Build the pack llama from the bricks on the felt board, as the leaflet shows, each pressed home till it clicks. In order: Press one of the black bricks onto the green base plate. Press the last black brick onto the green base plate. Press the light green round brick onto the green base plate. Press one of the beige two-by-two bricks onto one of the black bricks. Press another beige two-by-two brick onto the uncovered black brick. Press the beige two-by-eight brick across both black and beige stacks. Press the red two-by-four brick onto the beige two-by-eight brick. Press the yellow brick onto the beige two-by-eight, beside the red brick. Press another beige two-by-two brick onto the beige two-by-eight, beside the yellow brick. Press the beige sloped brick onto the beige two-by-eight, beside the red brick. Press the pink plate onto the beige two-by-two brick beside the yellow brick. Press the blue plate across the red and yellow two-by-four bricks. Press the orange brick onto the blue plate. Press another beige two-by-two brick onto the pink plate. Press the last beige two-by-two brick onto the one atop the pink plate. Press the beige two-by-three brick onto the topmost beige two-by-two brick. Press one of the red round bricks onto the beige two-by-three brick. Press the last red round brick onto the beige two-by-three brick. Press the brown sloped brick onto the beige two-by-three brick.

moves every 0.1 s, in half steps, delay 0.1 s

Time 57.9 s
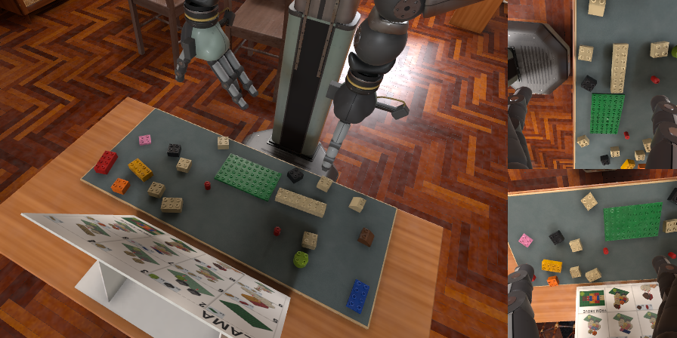C554 R481609382500600501589501455126t500424645i523599632m500574647r477599632e432510429 L554623359500600500455500411126t500576645i523398630m500426647r477398630e620520353

Re500516504 Le502518499
R501496502e500516504 Le503518501
Re500518504 Le503520501
Re500518504 Le503520501
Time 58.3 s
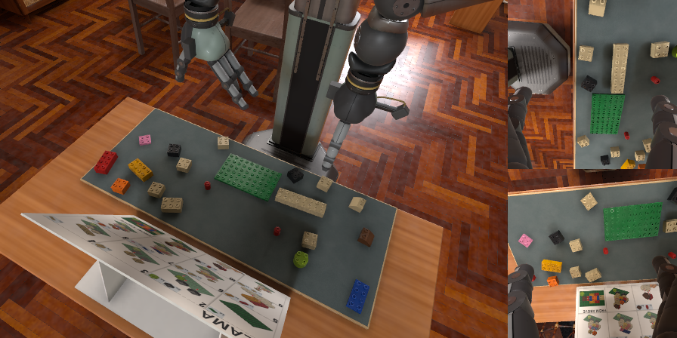C554 R481609382500600501589501455126t500424645i523599632m500574647r477599632e432514430 L554623359500600500455500411126t500576645i523398630m500426647r477398630e621524353

Re501518504 Le503520501
Re501520504 Le503520501
Re501520504 Le503522501
Re501518504 Le501520502
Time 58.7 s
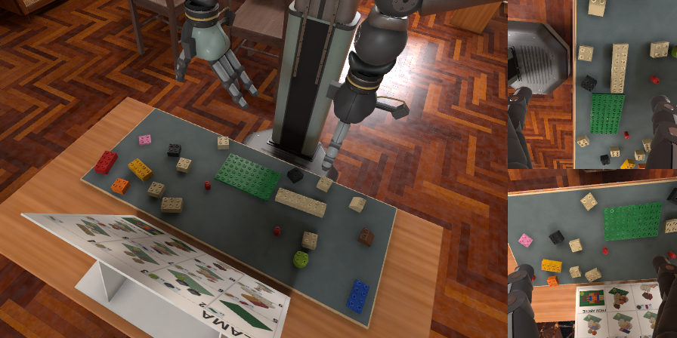C554 R481609382500600501589501455126t500424645i523599632m500574647r477599632e432518431 L554623359500600500455500411126t500576645i523398630m500426647r477398630e623529354

Re501518504 Le501518502
Re502516506 L500498504e501518502
Re502518506 Le501520502
R499498503e504520505 Le501520502
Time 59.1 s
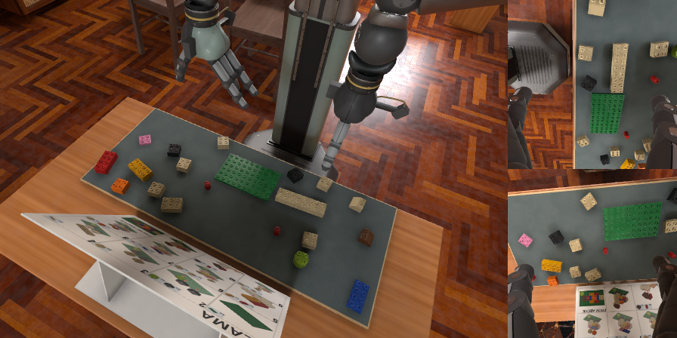C554 R481609382500600501589501455126t500424645i523599632m500574647r477599632e432521433 L554623359500600500455500411126t500576645i523398630m500426647r477398630e624532354

Re504520505 Le501522504
Re504520505 Le501522504
Re504520505 Le500522504
Re506518504 Le500520504
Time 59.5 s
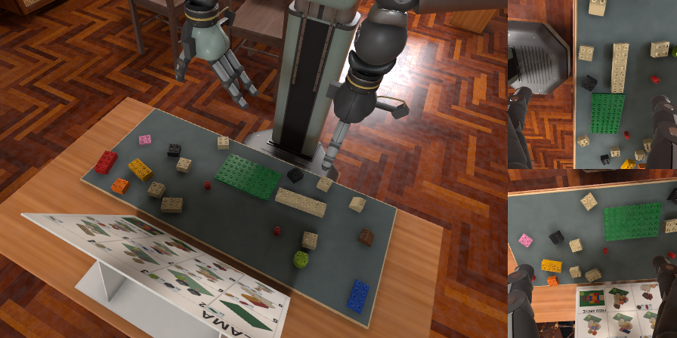C554 R481609382500600501589501455126t500424645i523599632m500574647r477599632e432525434 L554623359500600500455500411126t500576645i523398630m500426647r477398630e624537355

Re506512504 L501500502e499514503
R500500504e506506504 L501500502e499508503
Re506504504 Le497504503
hold
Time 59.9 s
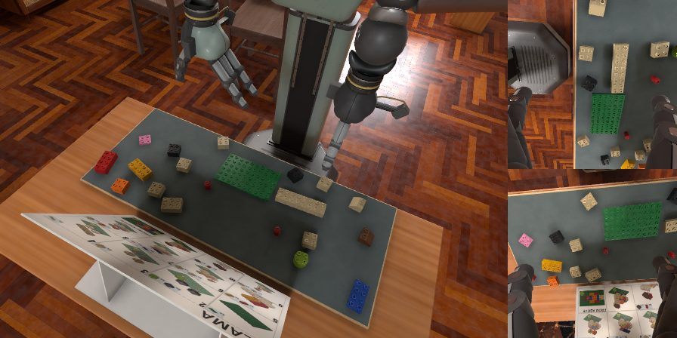C554 R481609382500600501589501454126t500424645i523599632m500574647r477599632e433527436 L554623359500600500455500411126t500576645i523398630m500426647r477398630e625539356

R501500502e504506500 Le496504501
L499500503
hold
hold
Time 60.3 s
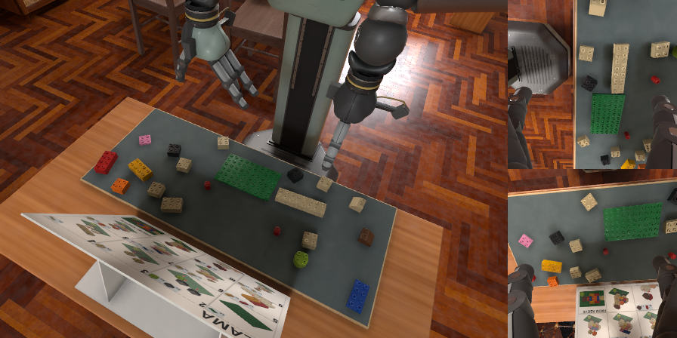C554 R481609382500600501589501454126t500424645i523599632m500574647r477599632e434527436 L554623359500600500455500411126t500576645i523398630m500426647r477398630e625539357

hold
R493510503500498500500t500501500i500503497r500503497 L500504504500502500500t500499500m500501500
R484524504500494500500t500504500m500496500e496500506 L498508505t500496500m500504500e491494499
R472546507500490500500t500505500m500495500e492496512 L493512505500504500500t500495500m500505500e489490500
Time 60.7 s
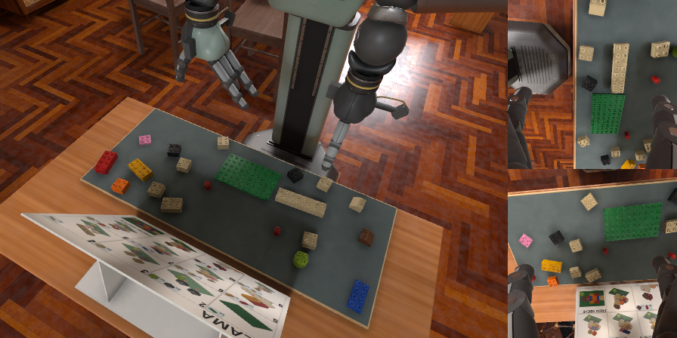C554 R481610382500600501589501455126t500425645i523599632m500574647r477599632e434528436 L554623359500600500454500411126t500575645i523398630m500426647r477398630e625539357

R462562508498486501500t500504500e491494514 L491514506500506500500t500496500m500505500e487492499
R454576509498482501500t500504500m500496500e490498513 L490520508500508500500t500496500m500504500e483496496
R450582509499480498500t500504500m500496500e485514510 L488522509500510500500t500496500m500504500e481494497
R450586509499480498500m500496500e479534506 L488524509500512500500m500504500e480490497
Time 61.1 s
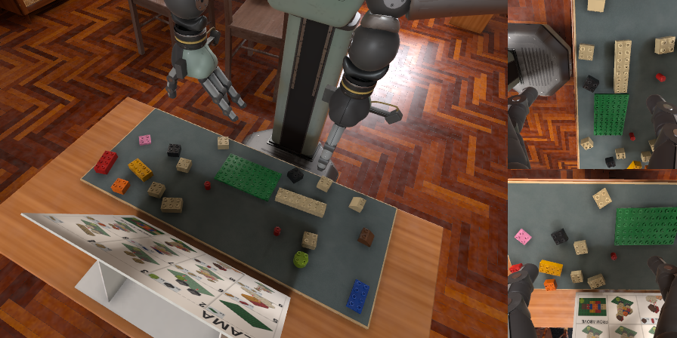C554 R472625384499600501594501466118t500431645i523599633m500567647r477599633e431527439 L552628360500600500450500414118t500569645i523398630m500433647r477398630e621537356

R448588510498480501500t500504500m500496500 L488526509498512501500t500496500m500504500e478488498
R448586510498478501500m500496500 L489526511498512501500m500504500e471486498
R448584510498480501500t500504499m500496499 L489526511500512500500t500496500m500504500e473486498
R454578509498482501500t500506499m500496499 L488526509500512500500t500494500m500504500e474496495
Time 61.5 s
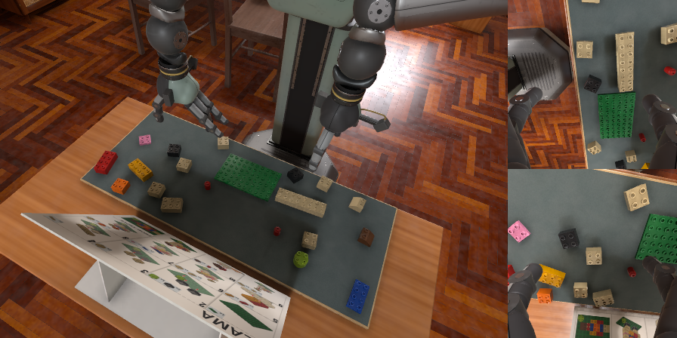C554 R461644385500600501598500481109t500435646i523599633m500562647r477599633e426537440 L549634361500600500442500418109t500565646i523398630m500439647r477398630e616534356

R460568507500484500500t500509500m500496500 L490526508500510500500t500491500m500504500
R470550505500488500500t500509500m500495500 L491526510500510500500t500491500m500504500
R483530505498492501500t500508500m500494500e489532504 L488526509500512500500t500492499m500505499
R493512503t500507500m500495500e491518506 L488526509500512500500t500493500m500504500
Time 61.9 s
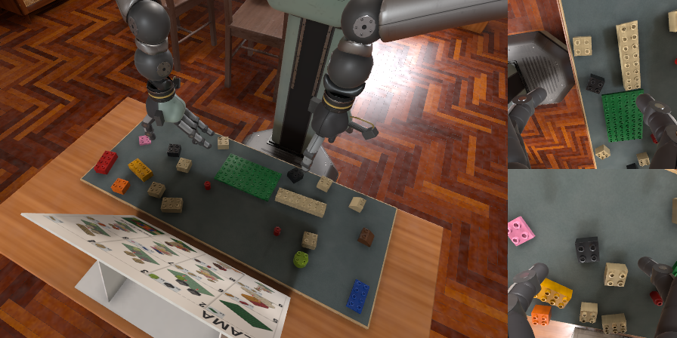C554 R453657386500600500600500492094t500444645i523599633m500556647r477599633e423544441 L547639363500600500436500423095t500556646i523398630m500443647r477398630e612536354

Rt500506500m500495500 L488526509500512500500t500494500m500505500
Rt500506500m500495500 L491526510500512500500t500494499m500505500
Rt500506500m500495500 L490526508498510501500t500494499m500506500
Rt500506500m500495500 L488526509498510501500t500494500m500505500
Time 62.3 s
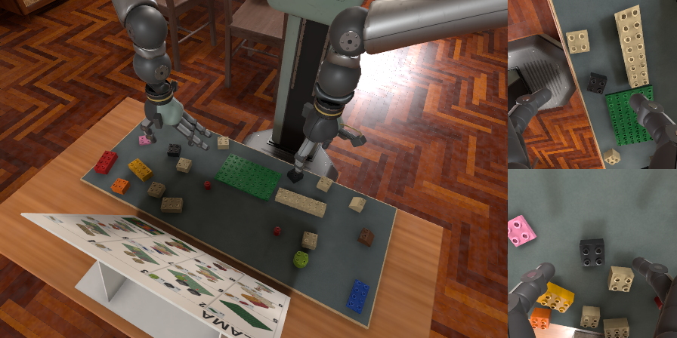C554 R452658386500600500600500493082t500450645i523599633m500550646r477599633e423545441 L544645365500600500429500430082t500549645i523398630m500449647r477398630e607539353

Rt500506500m500495500 L488526509500512500500t500495500m500505500
Rt500506500m500495500 L488526509500512500500t500494500m500505500
Rt500506500m500495500 L489528511500512500500t500494500m500506500
Rt500506500m500495500 L490524508500510500500t500494500m500505500
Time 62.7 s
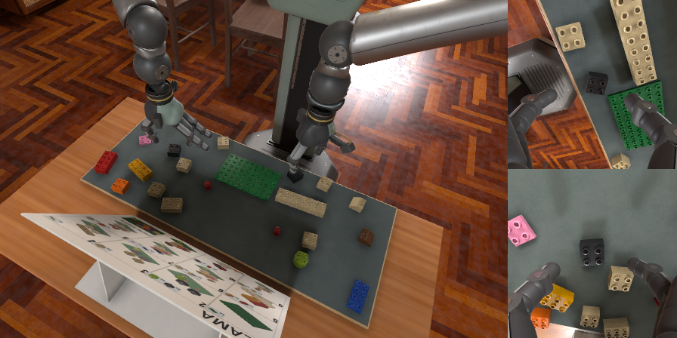C554 R452658386500600500600500493070t500456645i523599633m500544646r477599633e423545441 L542652366501600500423500436071t500544645i523398630m500455647r477398630e603543352

Rt500504500m500495500 L490522508500510500500t500496500m500506500
Rt500504500m500495500 L492520507499510503500t500496500m500505500
Rt500505500m500495500 L494518507500508500500t500495500m500505500
Rt500505500m500495500 L496512506500504500500t500495500m500505500
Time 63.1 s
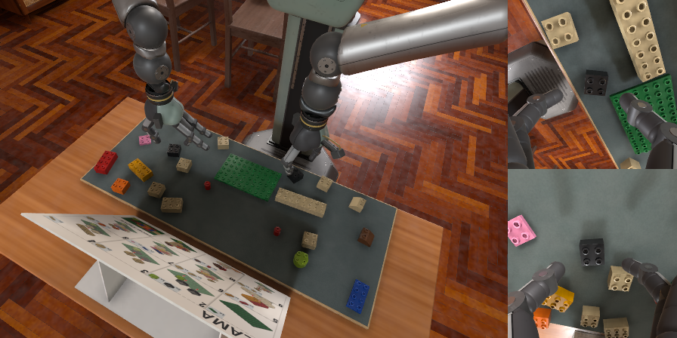C554 R452658386500600500600500493060t500461645i523599633m500539646r477599633e423545441 L540657367500600500419500442059t500539645i523398630m500461647r477398630e599546351

Rt500505500m500495500 L495508504t500495500m500505500
Rm500495500 L499504503500502500500m500505500
Rm500497500
Rt500510498i500502498m500486498r500502498 Lt500490498i500501501m500514497r500501501
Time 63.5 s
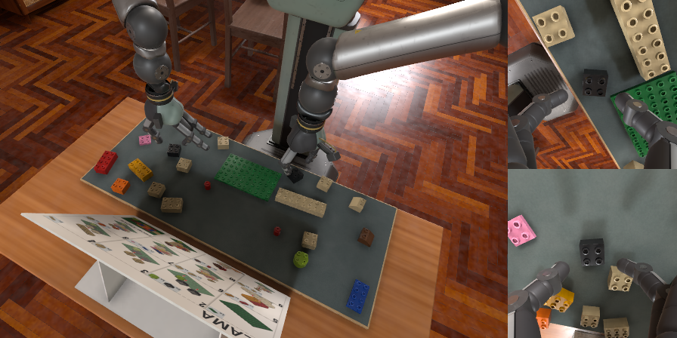C554 R452658386500600500600500493049t500466645i523599633m500533646r477599633e423545441 L539658368501600500417500444049t500534645i523398630m500467647r477398630e598547351

Rt500501500i500504497m500498500r500504497 Lt500499500i500499499m500501500r500499499
Ri500503498r500503498 Lm500499500
Ri500504496r500504496 Lm500495501
Rt500498500 Li500498498
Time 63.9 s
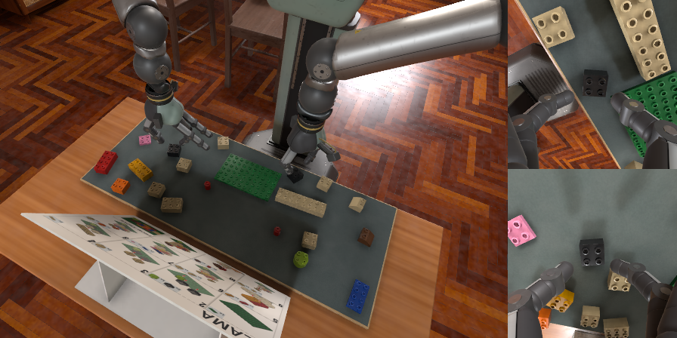C554 R452658386500600500600500493043t500469645i523601631m500529646r477601631e423545441 L539658368501600500417500444043t500531645i523399631m500470646r477399631e598547351

R503498503i500503497r500503497 L503498501r500498498
hold
hold
hold
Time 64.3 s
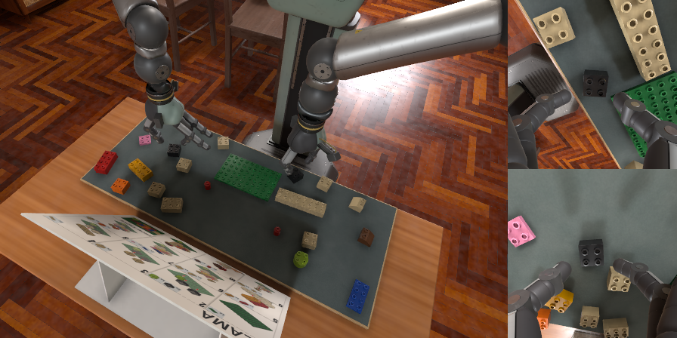C554 R453658387500600500600500493045t500467645i523600632m500531646r477600632e423545441 L539658368501600500417500444045t500532645i523399631m500469646r477399631e599547351

L500508500e497502499
L497518499499498503500t500498500i500498498m500501500r500498498e491508499
L498526501i500499499m500503500
L501528502t500492498i500501500m500511498r500501500
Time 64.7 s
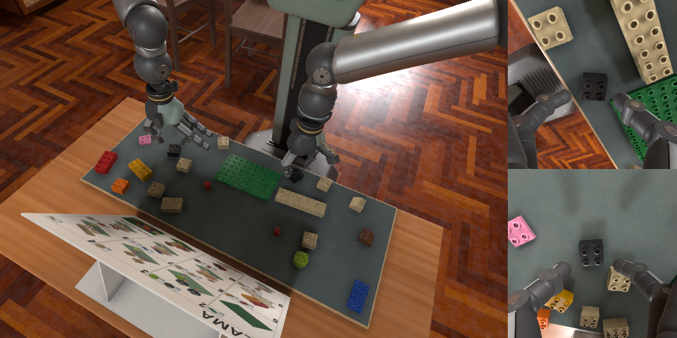C554 R453658387500600500600500493045t500467645i523600631m500531646r477600631e423545441 L538662368500600500418499443044t500531645i523399631m500470646r477399631e598548351

L503526501t500497500i500498498m500502500r500498498
R501498502 L500516500t500495500m500503501
Lt500494501m500503501
L501500502t500491500m500508500
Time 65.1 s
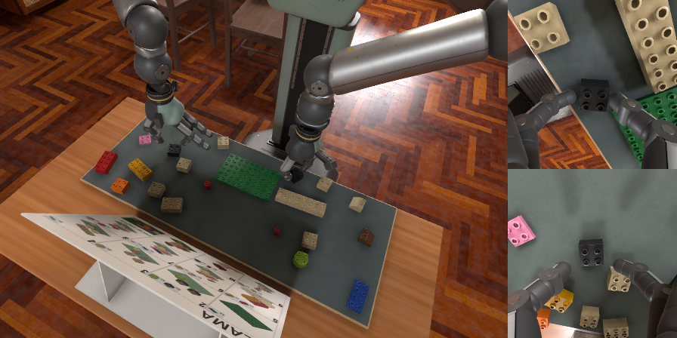C554 R453658387500600500600500493045t500467645i523600631m500531646r477600631e423545441 L539666367500600500418500443034t500527645i523401632m500475646r477401632e597551350

Lt500498499m500503499
L501496502t500491497i500499499m500515495r500499499
L501486502t500483493i500502502m500527488r500502502
L496474500500498500500t500478491i500505504m500533484r500505504
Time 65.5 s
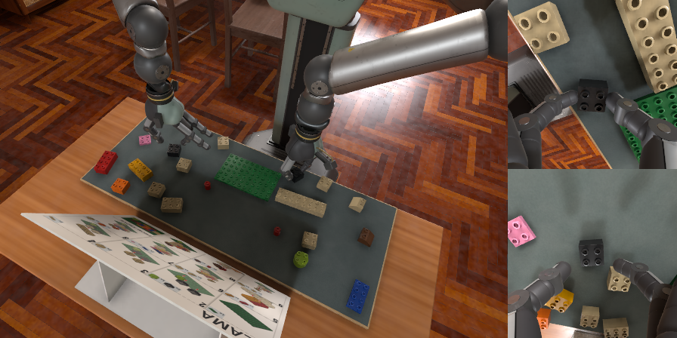C554 R453658387500600500600500493045t500467645i523600631m500531646r477600631e423545441 L539665367499600500418499443026t500523644i523401633m500479646r477402633e597550351

L479466495500488500500i500506505m500532485r500506505
L460464490500474500500t500478491i500506505m500532485r500506505
L444474488500460500500i500506504r500506504
L436490484500454500500
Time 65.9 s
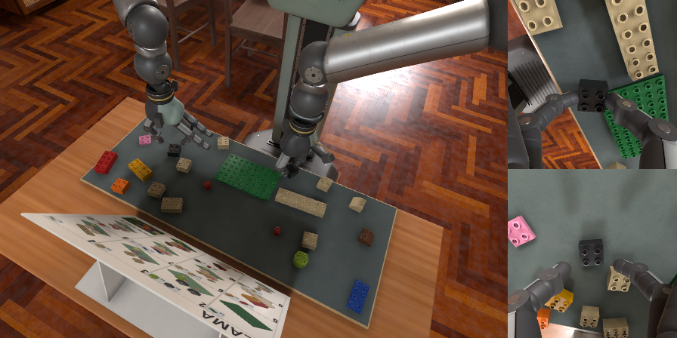C554 R453658387500600500600500493045t500467645i523600631m500531646r477600631e423545441 L531658365499600500429499429025t500522644i523409639m500479646r477409639e592548351

L438500484500454500500
L445502487500458500500
L462502491500468500500
L476502494501480502500
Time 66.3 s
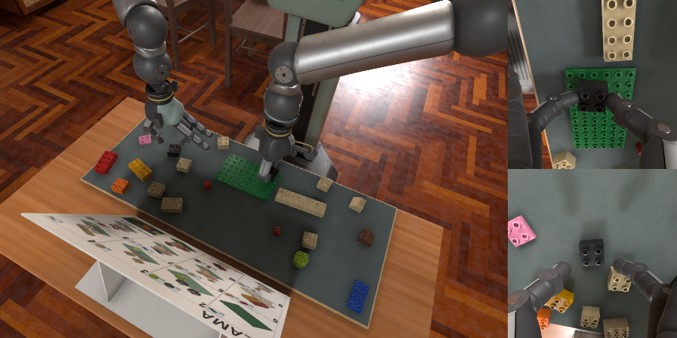C554 R452658387500600500600500493045t500467645i523600631m500531646r477600631e423545441 L519659362500600500454500411025t500522644i523415643m500479646r477415643e582551352

L490500497
L498498501
L501498502498500501500
hold
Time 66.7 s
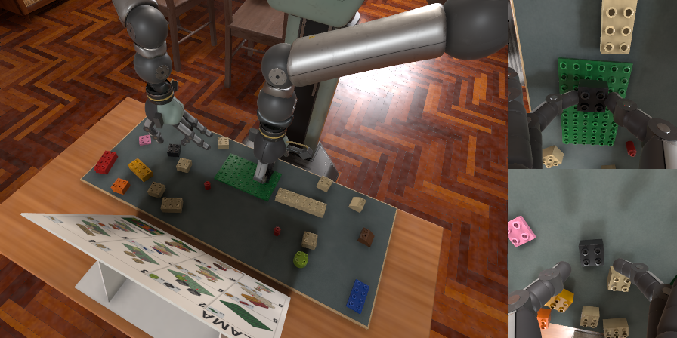C554 R453658387500600500600500493045t500467645i523600631m500531646r477600631e423545441 L517659362499600500457500410025t500522644i523415643m500479646r477415643e582552352

L503498501500500500500
L503500501e496494501
L502510499
L499518498500498500500
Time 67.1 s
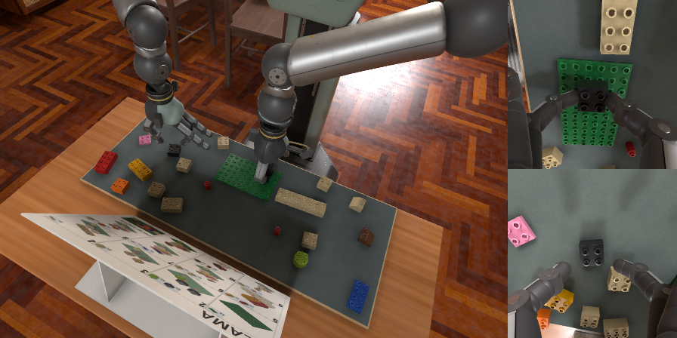C554 R453658387500600500600500493045t500467645i523600631m500531646r477600631e423545441 L517660361499600500458499409025t500522644i523415643m500479646r477415643e581551352

L499518498
L500512500
L503510501
L503510501
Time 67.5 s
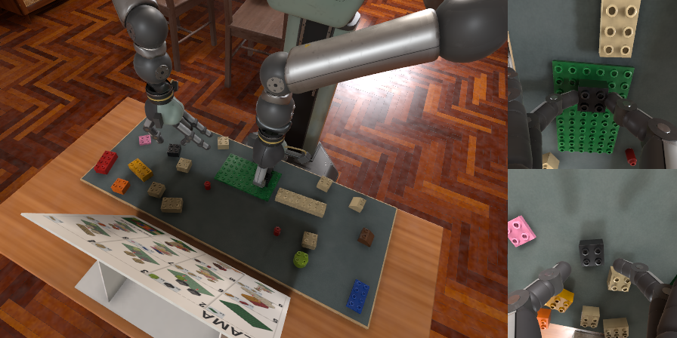C554 R453658387500600500600500493045t500467645i523600631m500531646r477600631e423545441 L517663361500600500458500409025t500522644i523415643m500479646r477415643e580553352

L501510502
L501512502
L503516501
L503518501
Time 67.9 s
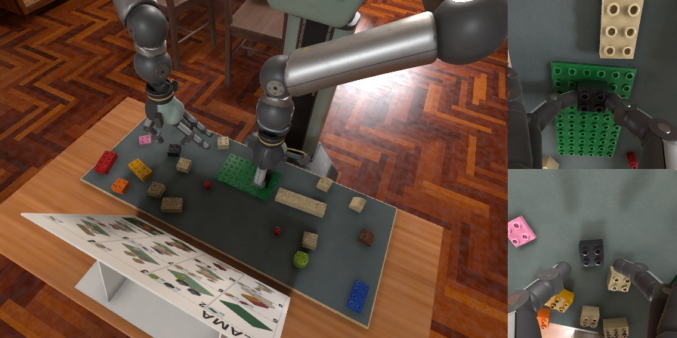C554 R453658387500600500600500493045t500467645i523600631m500531646r477600631e423545441 L517665361500600500458499409025t500522644i523415643m500479645r477415643e580555352

hold
hold
R502508499 L503508501t500484494i500497498m500525490r500497498
R502518499499500498500t500502500i500502498m500499500r500502498 L503504501t500494499i500499499m500509498r500499499
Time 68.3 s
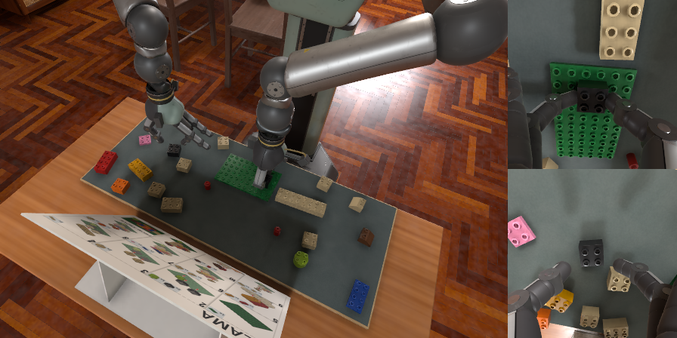C554 R453659387500600500600500493045t500467645i523600631m500531646r477600631e423545441 L517665361499600500458499409025t500522644i523415643m500479645r477415643e580555352

R502526499t500503499m500496499 L503502501t500501500i500499500m500500501r500499500
R501528502t500508498i500499500m500488497r500499500 L503500503m500500501
R503522501500500500500t500503500i500503497m500498500r500503497 Lt500501500i500498499m500500499r500498499
R503514501t500504500m500498501 L503496501m500500499
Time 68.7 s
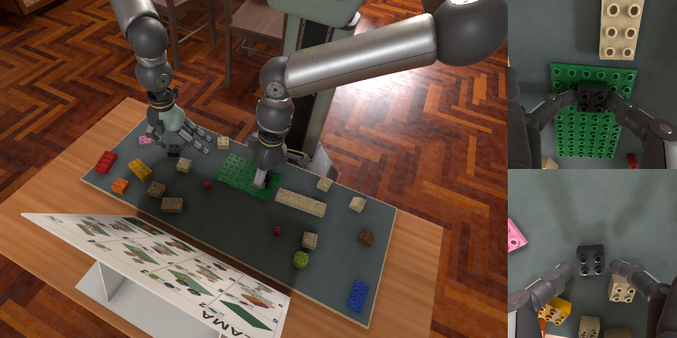C554 R453665387501600500600499493033t500472644i523597634m500523645r477597634e423549440 L517665361500600500458500409029t500524644i523415643m500477646r477415643e580555352

R503506501t500506501m500497502 L502486499t500503500i500496498m500497500r500496498
Rt500509501m500492501 L504474494498502501500t500502500i500496497m500498500r500496497
Rt500503500i500504497m500495499r500504497 L512468471498516501500t500506500i500494496m500495500r500494496
R501496502t500511496i500501499m500482493r500501499 L522472446500532500500t500506500m500495500
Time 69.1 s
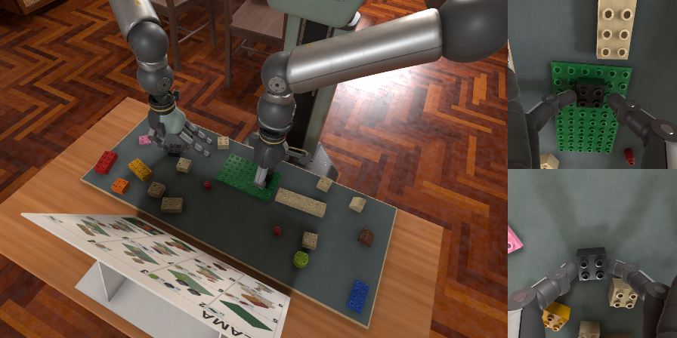C554 R453666386501600500600499493028t500476645i523599632m500522647r477600632e423550440 L518661358499600499454499411035t500527644i523414642m500474646r477414642e582552352

R503486501t500519492i500497502m500470486r500497502 L528480429500546500500t500506501i500488492m500495501r500488492
R506474500500498500500t500522490i500494505m500468484r500494505 L530490424500554500500i500492494r500492494
R523462493500488500500t500523491i500494505m500467484r500494505 L531494421500556500500
R545456484500474500500t500522491i500494505r500494505 L533496420499556498500i500492493m500499500r500492494
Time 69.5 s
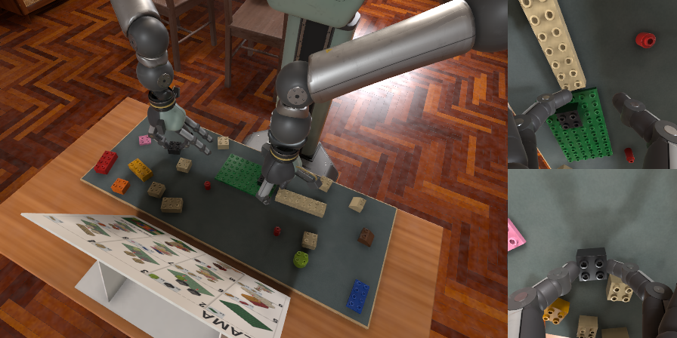C554 R455661386501600500600499496025t500478644i523596635m500521646r477596635e424547440 L524658342499600500424500434044t500532645i523404635m500470647r477405635e588547352

R565468479501460502500i500493505r500493505e541474456 L533496420497556499500r500493494
R576482474500448500500e549480449 L533498420498556501500e507506497
R580492475500444500500 L533498420500556500500e511520496
R580496475500442500500i500497502r500497502 L531498421500556500500e501518497
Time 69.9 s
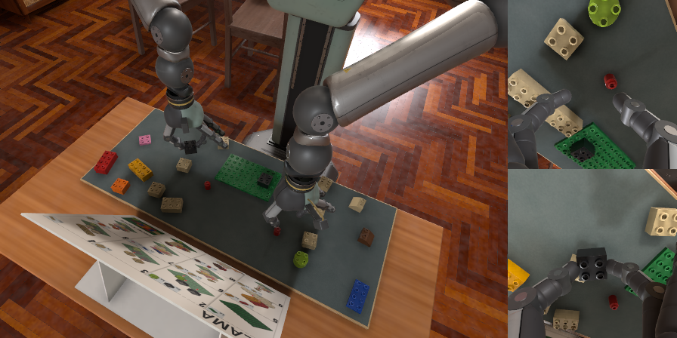C554 R468656381501600500596499526025t500478644i523590640m500521646r477590640e430543433 L530658327500600500406500465045t500532645i523398630m500469647r477398630e590546351

R580498473500442500500 L527498427497552499500e495520498
R580496473498444501500 L526496434497548499500e495522498
R578496475497444499500 L520498453500534500500e493520498
R577498476499444498500 L512498471498522501500e489514500
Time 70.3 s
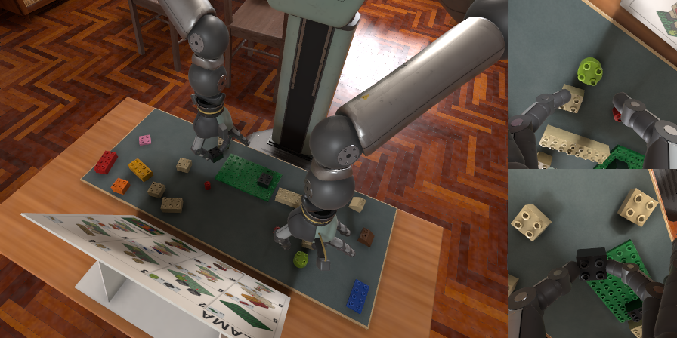C554 R487656374500600500573500568025t500478644i523587641m500521646r477587641e446541420 L537658310499600501400499503045t500532645i523398629m500469647r477398629e590551351

R572496476500448500500 L505496490e489510500
R565498481498454501500 L502498499e494508500
R549498487498466501500 L501498502
R529498493499480498500
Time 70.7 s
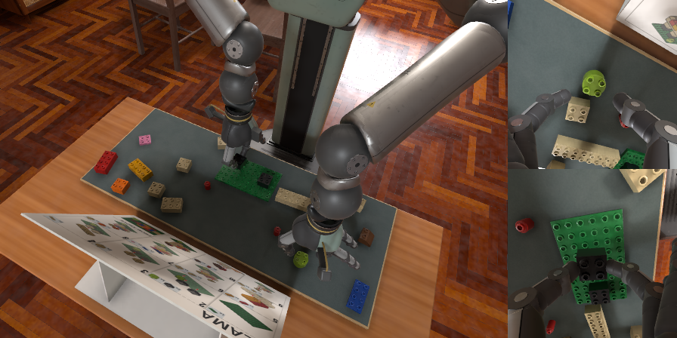C554 R501656370500600500547500588025t500478644i523587641m500521646r477587641e458540414 L538658308499600500400499508045t500532645i523398629m500469647r477398629e590552351

R513496495499490498500
hold
hold
hold
hold
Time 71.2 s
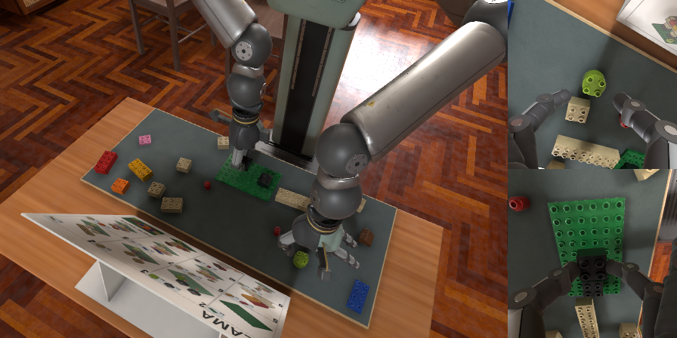C554 R502656369501600500543500590025t500478644i523587641m500521646r477587641e459540413 L537658308499600500400499508045t500532645i523398629m500469647r477398629e591552351

hold
R497498503 L500498504
hold
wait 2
R498510501
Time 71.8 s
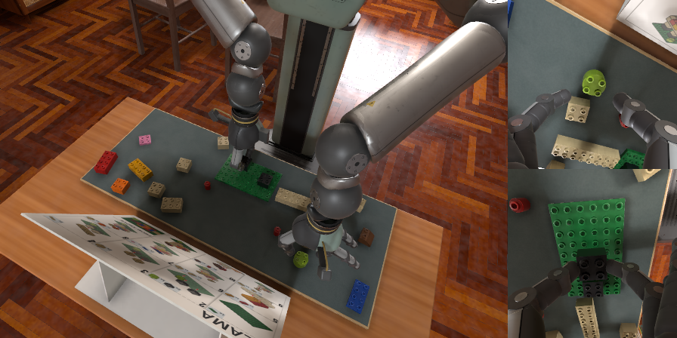C554 R502656369501600500543500590025t500478644i523587641m500521646r477587641e459540413 L537658309499600500400499508045t500532645i523398629m500469647r477398629e591552351

R496522500503500501500
R496526500
R497524499
R498518501
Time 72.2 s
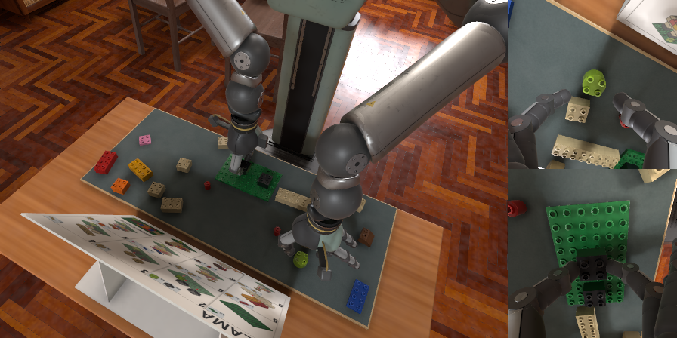C554 R501660368500600501543499590025t500478644i523587641m500521646r477587641e460543412 L537658308499600500400499508045t500532645i523398629m500469647r477398629e591552351

R499514503
R499510503500500500500
R499508503
R499510503
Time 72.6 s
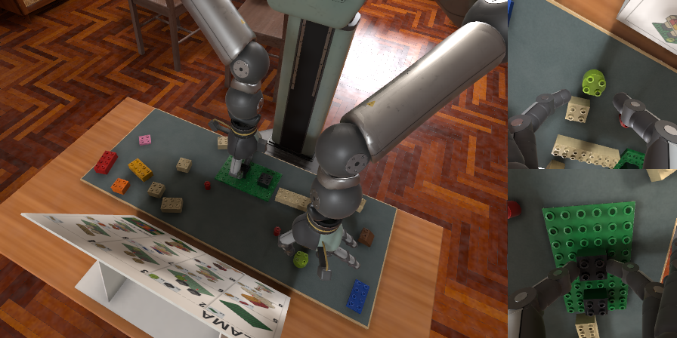C554 R501663368500600502543498590025t500478644i523587641m500521646r477587641e460546411 L537658309499600500400499508045t500532645i523398629m500469647r477398629e591552351

R499514503
R500518504 L499500503
R500522504
hold
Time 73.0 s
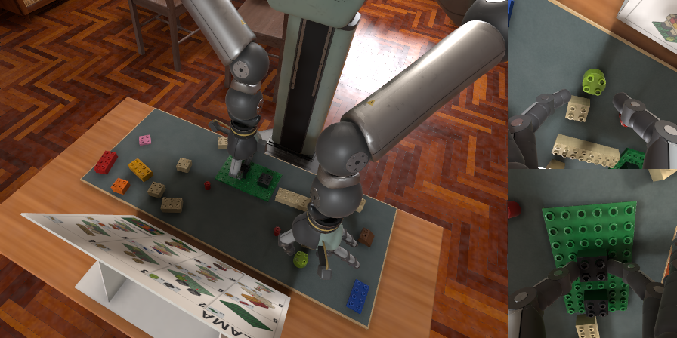C554 R501664368500600501543499590024t500479644i523587641m500521645r477587641e460546411 L537658309499600500400499508045t500532645i523398629m500469647r477398629e590552351

hold
hold
R500512504
R500504504
R500496504
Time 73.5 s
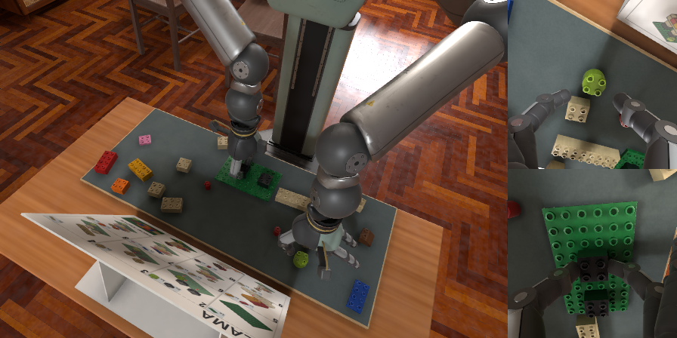C554 R501664368500600501543499590024t500479643i523587641m500521645r477587641e460546411 L537658309499600500400499508045t500532645i523398629m500469647r477398629e590552351

R500490504
hold
hold
R501496504
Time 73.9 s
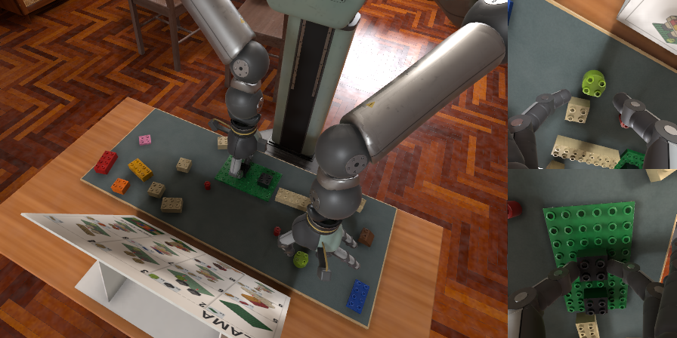C554 R501663368500600502543498590025t500478644i523587641m500521646r477587641e460546411 L537658309499600500400499508045t500532645i523398629m500469647r477398629e591552351

hold
hold
hold
R500500500502500499500
R502504499
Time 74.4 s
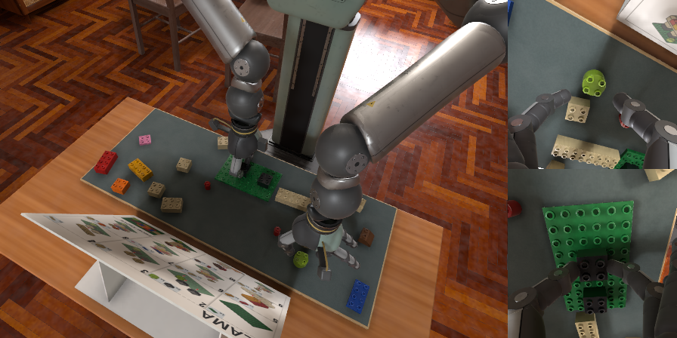C554 R501663368500600502543498590025t500478644i523587641m500521646r477587641e460546411 L537658309499600500400499508045t500532645i523398629m500469647r477398629e591552351

R500506500502500499500
R499508503
R499510503
R500512504
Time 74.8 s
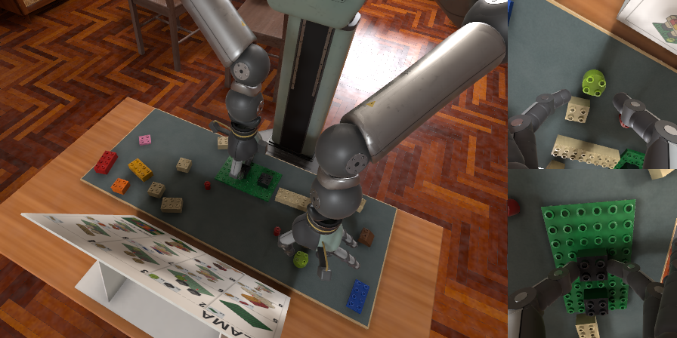C554 R502664368501600503543497590025t500478644i523587641m500521646r477587641e461547411 L537658309499600500400499508045t500532645i523398629m500469647r477398629e591552351

R500516504e510508494
R500518504e510510494
R500514504
R500514504
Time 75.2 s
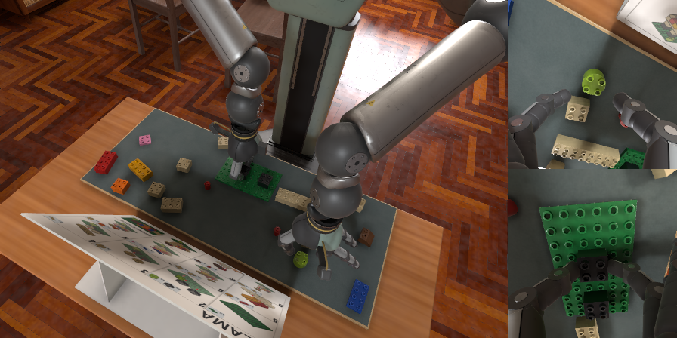C554 R502665368500600503543497590025t500479643i523587641m500521645r477587641e462547410 L537658309499600500400499508045t500532645i523398629m500469647r477398629e590552351

hold
hold
R500508504t500511497m500482494 L498508501
R500504504t500499500m500499500 L498520501t500498500m500502500
R500502504m500500501 L500528500t500497499m500504499
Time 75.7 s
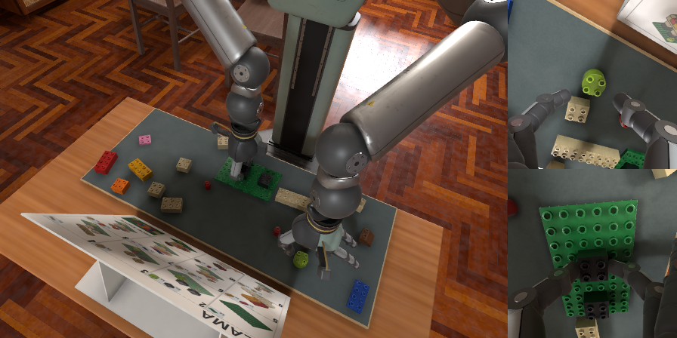C554 R502665368501600503543497590025t500478644i523587641m500522646r477587641e462547410 L537659309499600500400499508045t500532645i523398629m500469647r477398629e590553351

R500500504m500501500 L498528501499500498500t500492498i500504503m500512497r500504503
Rt500499500 L499524503t500497500i500499500m500502500r500499500
R500496504 L499514503t500495501m500503501
R498486505t500495500i500501499m500504500r500501499 L501506504t500494501m500503502
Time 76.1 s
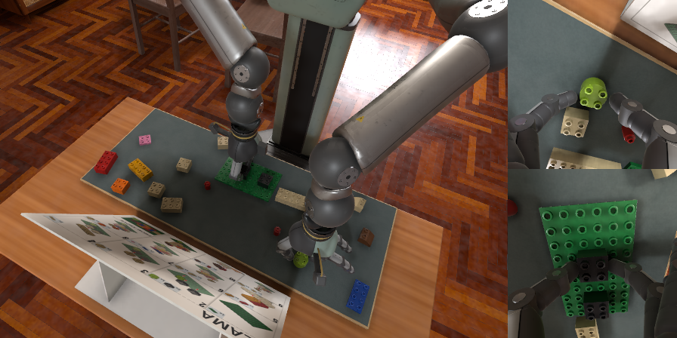C554 R502665368501600503543497590029t500476644i523587641m500524646r477587641e461546411 L537665308500600500400500508034t500527644i523399630m500476646r477399631e588557351

R491474504t500497500i500505497m500502500r500505497 Lt500491500m500508500
R465466509500496500500t500494501i500508495m500505500r500508495 Lt500495500m500505500
R438464516498494501500t500494501i500510493m500504500r500510493 L499496503t500495498i500501501m500508497r500500501
R414470523498492501500i500509493m500504500r500509493 L500484504t500487495i500506505m500522491r500504504
